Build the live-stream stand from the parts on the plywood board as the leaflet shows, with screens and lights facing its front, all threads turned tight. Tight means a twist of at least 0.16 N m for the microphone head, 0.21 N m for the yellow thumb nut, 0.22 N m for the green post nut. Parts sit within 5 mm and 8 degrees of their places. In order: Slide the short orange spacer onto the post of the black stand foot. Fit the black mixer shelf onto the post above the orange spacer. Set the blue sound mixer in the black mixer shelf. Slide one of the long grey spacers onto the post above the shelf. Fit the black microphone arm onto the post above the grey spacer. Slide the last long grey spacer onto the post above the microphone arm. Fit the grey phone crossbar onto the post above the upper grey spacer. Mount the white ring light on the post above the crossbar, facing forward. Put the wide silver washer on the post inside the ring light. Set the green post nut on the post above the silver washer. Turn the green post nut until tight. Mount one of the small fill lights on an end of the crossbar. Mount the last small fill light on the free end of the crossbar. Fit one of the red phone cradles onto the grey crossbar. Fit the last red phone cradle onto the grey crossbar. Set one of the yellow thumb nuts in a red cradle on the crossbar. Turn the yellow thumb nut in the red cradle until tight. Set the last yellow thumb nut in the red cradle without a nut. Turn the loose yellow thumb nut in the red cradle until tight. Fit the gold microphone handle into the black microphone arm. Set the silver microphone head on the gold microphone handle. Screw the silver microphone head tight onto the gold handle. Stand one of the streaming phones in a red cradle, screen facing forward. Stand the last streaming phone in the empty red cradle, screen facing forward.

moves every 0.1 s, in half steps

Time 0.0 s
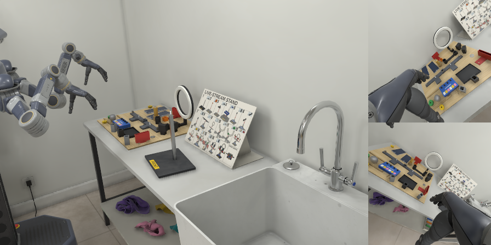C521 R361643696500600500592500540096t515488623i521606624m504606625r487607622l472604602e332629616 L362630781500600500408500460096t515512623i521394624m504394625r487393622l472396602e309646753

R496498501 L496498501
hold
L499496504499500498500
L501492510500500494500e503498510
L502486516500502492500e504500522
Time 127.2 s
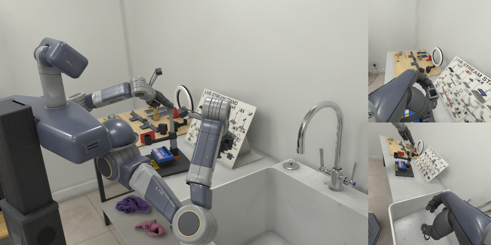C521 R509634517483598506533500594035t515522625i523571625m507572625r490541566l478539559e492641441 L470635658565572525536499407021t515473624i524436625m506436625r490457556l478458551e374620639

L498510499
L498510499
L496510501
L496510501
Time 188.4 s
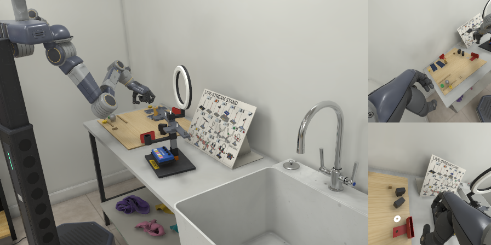C521 R435653721501600506599500483027t516517607i517576608m506544574r490540566l479539559e400626648 L310584809506598483406500466027t514474624i524432625m506432626r490460566l479461559e228584788

R506556523498536501500
R506556523498536501500
R506558523498536501500e505504555
R507562525498536501500e507498556
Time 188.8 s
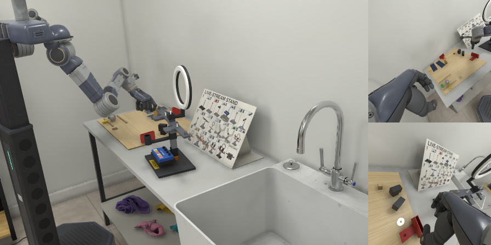C521 R436666727501600503590500456027t516517607i517576608m506544574r490540566l479539559e400629661 L310584809506598483406500466027t514474624i524432625m506432626r490460566l479461559e228584788

R509564525498536501500
R509568525499536502500
R509574525499534502500
R506576521498532501500
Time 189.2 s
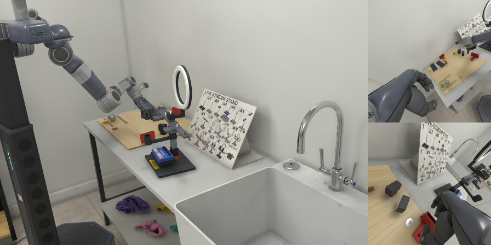C521 R438682733501600501575500433027t516517607i517576608m506544574r490540566l479539559e400628674 L310584809506598483406500466027t514474624i524432625m506432626r490460566l479461559e228584788

R504574515498528501500
R502560508501520502500
R501540502500512500500
R501518498502506499500
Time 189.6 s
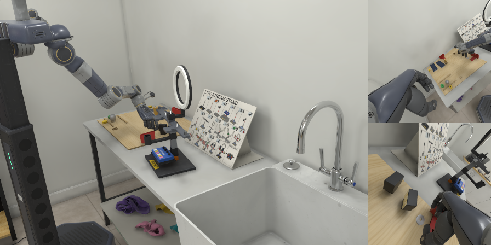C521 R439695736500600499563499422027t516517607i517576608m506544574r490540566l479539559e399627684 L310584809506598483406500466027t514474624i524432625m506432626r490460566l479461559e228584788

R501504498
hold
R499498498500500500500
R499500498
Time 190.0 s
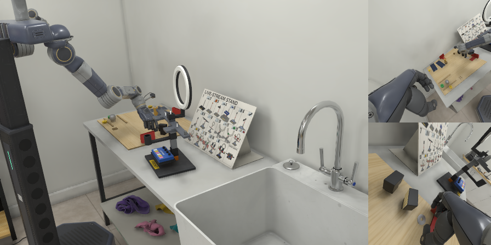C521 R439696736500600500562500421027t516517607i517576608m506544574r490540566l479539559e399627684 L310584809506598483406500466027t514474624i524432625m506432626r490460566l479461559e228584788

R499510498
R499518498
R497526497
R498530499500498500500e501496512
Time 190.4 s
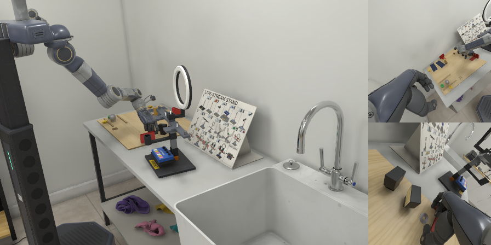C521 R439701736500600500562500422027t516517607i517576608m506544574r490540566l479539559e398627686 L310584809506598483406500466027t514474624i524432625m506432626r490460566l479461559e228584788

R499526498
R499520498
R499518496
R499516496
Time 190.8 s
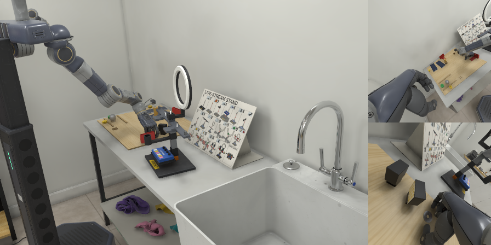C521 R439705736500600500563500422027t516517607i517576608m506544574r490540566l479539559e398626688 L310584809506598483406500466027t514474624i524432625m506432626r490460566l479461559e228584788

R499510498
hold
hold
Rt500505499i500496500
Ri500495500
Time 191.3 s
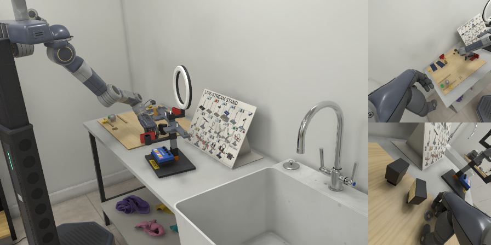C521 R439706736500600500563500422027t516518607i516576607m506544574r490540566l479539559e398626688 L310584809506598483406500466027t514474624i524432625m506432626r490460566l479461559e228584788

Rt500505500
Ri500495500
Ri500495500
hold
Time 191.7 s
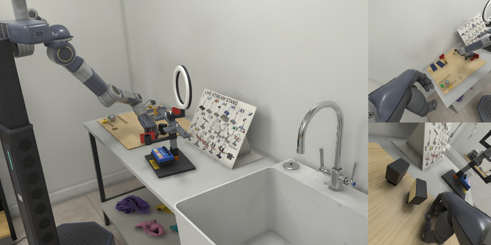C521 R439706736500600500563500422019t516523606i517569607m506544574r490540566l479539559e398626688 L310584809506598483406500466027t514474624i524432625m506432626r490460566l479461559e228584788

Rt500496500i501496501
Ri501496501
Ri501496501
Ri500495500
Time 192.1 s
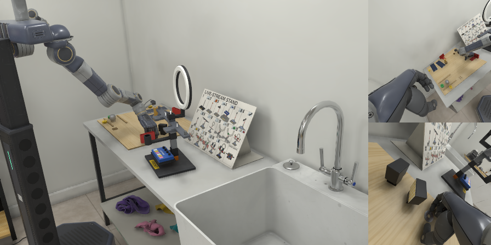C521 R439706736500600500563500422020t516520606i518565608m506544574r490540566l479539559e398626688 L310584809506598483406500466027t514474624i524432625m506432626r490460566l479461559e228584788

Ri500495500
Ri500495500
Ri500495500
Ri500495500
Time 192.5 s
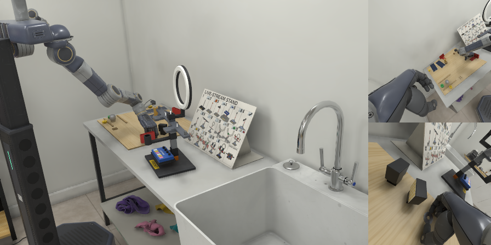C521 R439706736500600500563500422017t516519606i518560608m506543574r490540566l479539559e398626688 L310584809506598483406500466027t514474624i524432625m506432626r490460566l479461559e228584788

Ri501495500
Ri501495500
Rt500501500i500499500
Rt500504499i500498499m500500499r500500499l500500499
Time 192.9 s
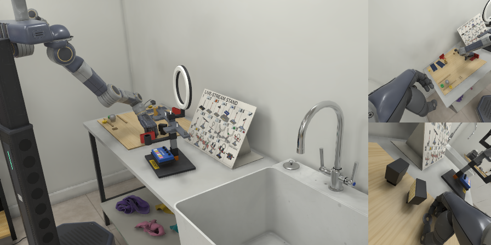C521 R439706736500600500563500422016t516519607i519556608m506543574r490540566l479539559e398626688 L310584809506598483406500466027t514474624i524432625m506432626r490460566l479461559e228584788

Rt500505499i500498498m500500497r500500497l500500497
hold
Ri501496498m500500497r500500497
Rm500500497r500500497l501501498
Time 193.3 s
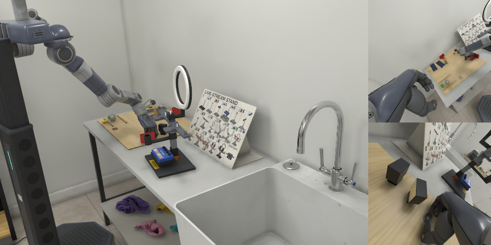C521 R439706736500600500563500422015t516521607i518559608m506544571r490540563l479539557e398626688 L310584809506598483406500466027t514474624i524432625m506432626r490460566l479461559e228584788

Rm500500497l501501498
R501500496m500500497r500500497l501501498
R501490496m500500497r500500497l500500498
R501476496
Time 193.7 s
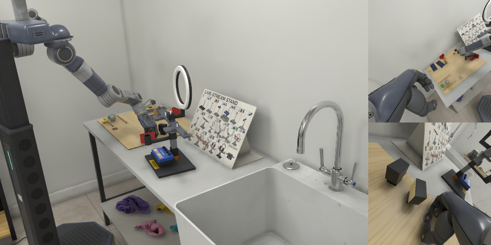C521 R439705736500600500563500422015t516521607i519559608m506544568r490540560l479540554e398627688 L310584809506598483406500466027t514474624i524432625m506432626r490460566l479461559e228584788

R498460494m500500497r500501498l500501498
R495450491
R492444486500498500500
R488442478m500501499r500502499
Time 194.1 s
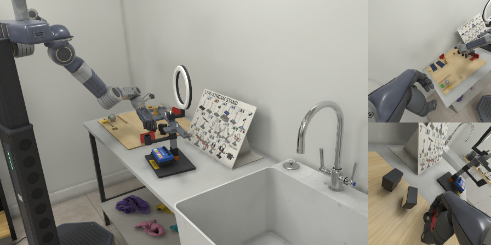C521 R438695735500600500563500422015t516521607i519559608m506544565r490541558l479541552e399628682 L310584809506598483406500466027t514474624i524432625m506432626r490460566l479461559e228584788

R480444466500498500500e498510457
R473448456e492514448
R469456446498498501500e481520445
R465464439498496501500e469522442
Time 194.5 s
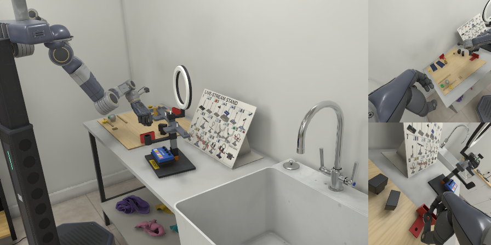C521 R432684726500600500564500423015t516521607i519559608m506545564r490543557l479541552e396631671 L310584809506598483406500466027t514474624i524432625m506432626r490460566l479461559e228584788

R460470430500496500500e455524436
R458472422500496500500
R462474423498496501500
R469474426e436516447
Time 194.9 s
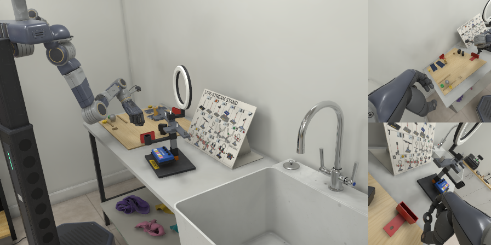C521 R424677710500600500567500426015t516521607i519559608m506545564r490543557l479541552e383637656 L310584809506598483406500466027t514474624i524432625m506432626r490460566l479461559e228584788

R478472429498498501500e457504443
R485470430500496500500e482490434
R493468423e505476422
R500464417498496501500e516466417
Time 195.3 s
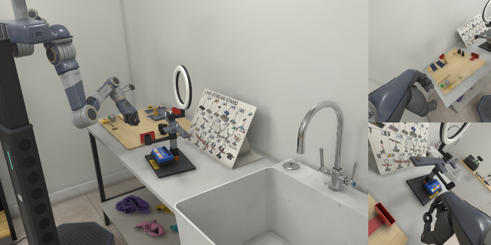C521 R420670695500600501569500427015t516521607i519559608m506545564r490543557l479541552e378635641 L310584809506598483406500466027t514474624i524432625m506432626r490460566l479461559e228584788

R508462417498496501500e518456416
R515460419498496501500e530440415
R526456420498496501500e542422412
R532454421501496502500e542406412
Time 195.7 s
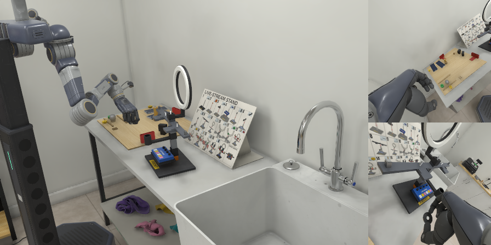C521 R423661677501600500571499430015t516521607i519559608m506545564r490543557l479541552e384622622 L310584809506598483406500466027t514474624i524432625m506432626r490460566l479461559e228584788

R538454427501496502500e533402423
R543456438500496500500e524406437
R546462450500496500500e525410454
R551466459500496500500e526414466
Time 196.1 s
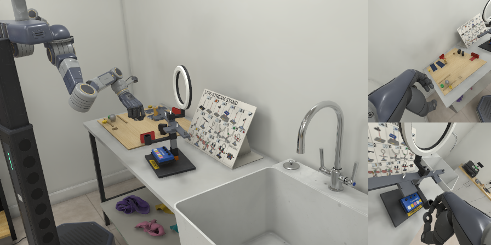C521 R433652664500600500573500432015t516521607i519559608m506545564r490543557l479541552e390601607 L310584809506598483406500466027t514474624i524432625m506432626r490460566l479461559e228584788

R557468468e531414477
R562468477500498500500e534418488
R570470485500496500500e533436499
R580470488e529462507
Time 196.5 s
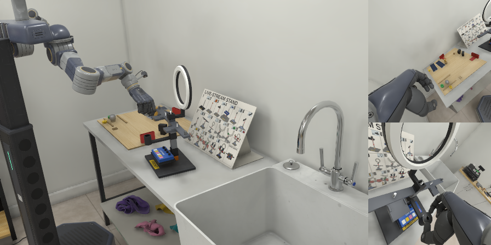C521 R447645658499600500575500434015t516521607i519559608m506545564r490543557l479541552e397584604 L310584809506598483406500466027t514474624i524432625m506432626r490460566l479461559e228584788

R583472492499498498500e528478513
R579474493499496498500e527482515
R562478493e523486514
R542484495e515492510
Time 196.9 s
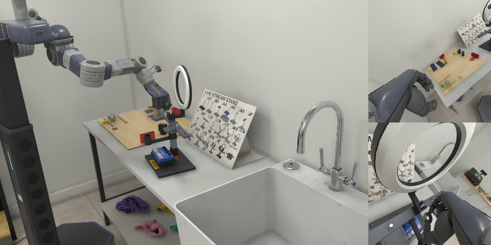C521 R464640657499600500576500435015t516521607i519559608m506545564r490543557l479541552e403580607 L310584809506598483406500466027t514474624i524432625m506432626r490460566l479461559e228584788

R522490496
R506496498
hold
hold
